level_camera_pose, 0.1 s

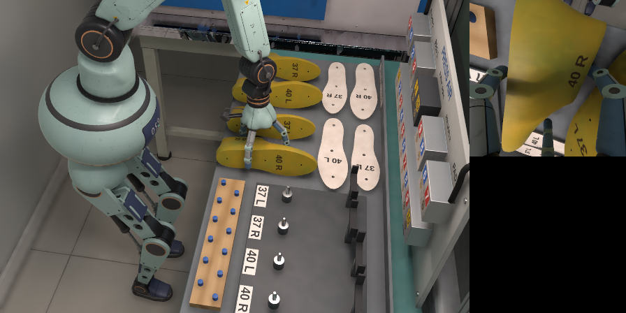R 71 1092 1036, 5 99 -16, 42 13 90, 134, tips 0 -75 147, 65 38 147, -65 38 147. Base. Camera 1137, 0 74 68, 100 0 0
R518773509505599484542513590134t500500500i500500500m500500500 B500500500

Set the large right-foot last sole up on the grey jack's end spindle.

R518773509504599484542513590128t500502500i497498500m503498500
